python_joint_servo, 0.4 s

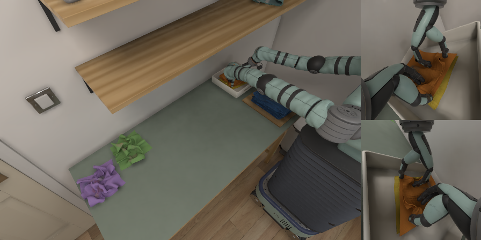R joints 69 11 -20 38 66 -69 3, 679 -49 807, -10 9 -99, 82 58 -3, 36, tips 13 15 104, 18 64 106, 3 64 105. L joints 96 12 -139 26 -7 39 134, 686 31 806, -11 -9 -99, -81 59 3, 32, tips 13 -17 104, 17 -60 105, 4 -64 105. Torso joints 216. Base. Camera 58 865 1720, 52 -34 -78, -62 -78 -7
right.servo_j([1.209, 0.193, -0.353, 0.656, 1.157, -1.203, 0.051])
right.gripper.move(0.036)
right.move_thumb(0.013, 0.015, 0.104)
right.move_index(0.018, 0.064, 0.106)
right.move_middle(0.003, 0.064, 0.105)
left.servo_j([1.678, 0.205, -2.428, 0.446, -0.130, 0.673, 2.343])
left.gripper.move(0.032)
left.move_thumb(0.013, -0.017, 0.104)
left.move_index(0.017, -0.060, 0.105)
left.move_middle(0.004, -0.064, 0.105)
torso.move(0.216)
base.move(0.000, 0.000, 0.000)

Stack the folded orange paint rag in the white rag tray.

right.servo_j([1.163, 0.214, -0.356, 0.748, 1.155, -1.241, 0.097])
right.move_index(0.017, 0.064, 0.105)
left.servo_j([1.710, 0.268, -2.352, 0.585, -0.210, 0.593, 2.397])
left.gripper.move(0.017)
left.move_thumb(0.013, -0.029, 0.103)
left.move_index(0.017, -0.053, 0.104)
left.move_middle(0.003, -0.061, 0.105)
